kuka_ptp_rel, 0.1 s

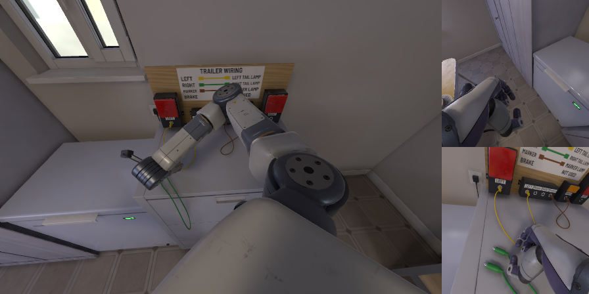R joints 85 41 -109 121 -136 103 -12, 502 -216 30, 36 8 -93, 23 -97 1, 10, tips 17 30 107, 17 65 108, 7 44 74, -10 40 66, -21 39 59. L joints 29 84 -21 128 67 -74 86, 474 349 173, 11 -38 -92, -81 -57 14, 10, tips 17 -29 107, 17 -65 108, 7 -44 74, -10 -40 66, -21 -39 60. Torso joints 874. Base. Head -53 46. Camera 99 -64 547, 42 -56 -72, -80 -60 0

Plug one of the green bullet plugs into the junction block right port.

R: PTP_REL {A1 -0.14, A2 0.24, A3 0.13, A4 -0.20, A5 -0.17, A6 -0.75, A7 -0.09}
R: GRIP(10.3)
L: PTP_REL {A1 0.00, A2 -0.03, A3 -0.01, A4 -0.07, A5 0.00, A6 0.01, A7 -0.06}
